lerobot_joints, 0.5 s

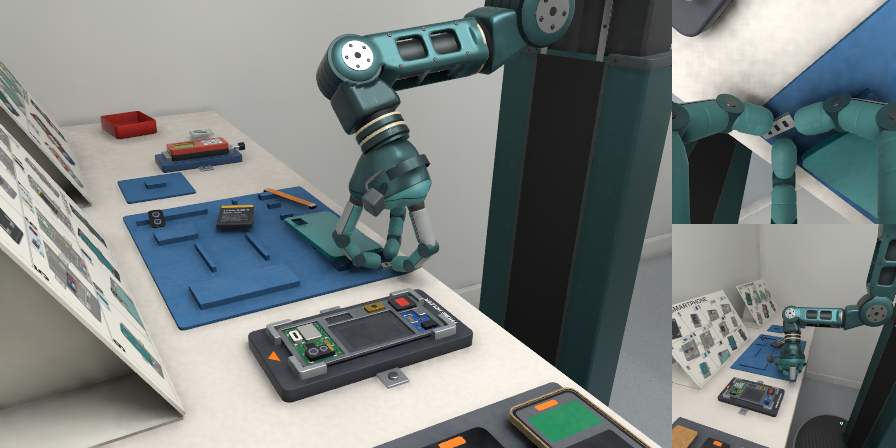R joints 16 -9 94 37 -98 72, 304 5 7, 0 0 -100, 7 -100 0, 18, tips 0 -18 136, 15 9 137, -15 9 136. Torso joints 826. Base. Camera 807 496 369, -59 -70 -40, -76 65 0
{"j1.pos": 15.7, "j2.pos": -9.0, "j3.pos": 93.6, "j4.pos": 37.4, "j5.pos": -98.2, "j6.pos": 71.6, "grip.pos": 12, "thumb_x.pos": 0.0, "thumb_y.pos": -17.5, "thumb_z.pos": 135.9, "index_x.pos": 15.0, "index_y.pos": 8.6, "index_z.pos": 136.6, "middle_x.pos": -15.4, "middle_y.pos": 8.9, "middle_z.pos": 136.2, "t1.pos": 826.1, "forward.pos": 0.0, "left.pos": 0.0, "turn_left.pos": 0.0}

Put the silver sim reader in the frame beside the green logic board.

{"j1.pos": 15.8, "j2.pos": -8.9, "j3.pos": 92.9, "j4.pos": 37.4, "j5.pos": -97.7, "j6.pos": 71.1, "grip.pos": 6, "thumb_x.pos": 0.0, "thumb_y.pos": -12.5, "thumb_z.pos": 135.9, "index_x.pos": 11.0, "index_y.pos": 5.6, "index_z.pos": 136.5, "middle_x.pos": -11.4, "middle_y.pos": 6.9, "middle_z.pos": 136.2, "t1.pos": 826.1, "forward.pos": 0.0, "left.pos": 0.0, "turn_left.pos": 0.0}
